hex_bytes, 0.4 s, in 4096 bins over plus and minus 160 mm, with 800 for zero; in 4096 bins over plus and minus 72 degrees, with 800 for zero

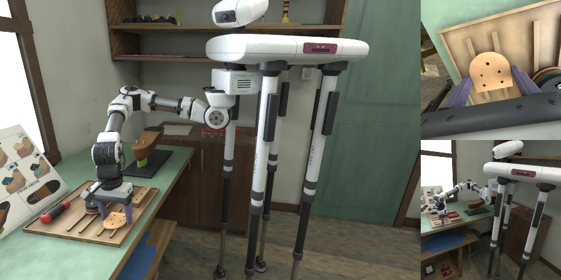R -289 495 614, 0 100 1, -98 0 18, 75. Base. Camera 521, 1 35 94, 100 -2 0

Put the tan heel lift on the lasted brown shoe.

7F4806741800800800696800800800
